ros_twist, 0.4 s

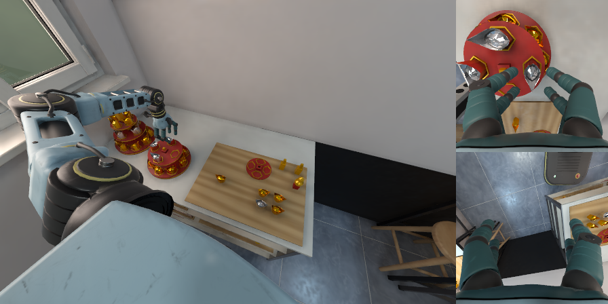R 300 -367 1121, 0 0 -100, 0 100 0, 112, tips 19 -66 131, 19 66 131, -19 66 131, -19 -66 131. L 370 596 902, 0 1 -100, 96 27 0, 42, tips 19 29 131, 19 -29 131, -19 -29 131, -19 29 131. Base. Head 36 52. Camera 113 45 1453, 50 36 -79, 59 -81 0

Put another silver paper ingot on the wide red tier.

right_twist: {linear: {x: 0.000, y: 0.000, z: 0.000}, angular: {x: 0.00, y: 0.00, z: 0.00}}
right_gripper: {position: 0.112}
right_thumb: {thumb_x: 0.000, thumb_y: 0.000, thumb_z: 0.000}
right_index: {index_x: 0.000, index_y: 0.000, index_z: 0.000}
right_middle: {middle_x: 0.000, middle_y: 0.000, middle_z: 0.000}
right_ring: {ring_x: 0.000, ring_y: 0.000, ring_z: 0.000}
left_twist: {linear: {x: 0.004, y: -0.195, z: 0.049}, angular: {x: -0.02, y: 0.00, z: -0.03}}
left_gripper: {position: 0.043}
left_thumb: {thumb_x: 0.000, thumb_y: 0.000, thumb_z: 0.000}
left_index: {index_x: 0.000, index_y: 0.000, index_z: 0.000}
left_middle: {middle_x: 0.000, middle_y: 0.000, middle_z: 0.000}
left_ring: {ring_x: 0.000, ring_y: 0.000, ring_z: 0.000}
cmd_vel: {linear: {x: 0.000, y: 0.000}, angular: {z: 0.000}}
head: {pan: 0.00, tilt: 0.00}
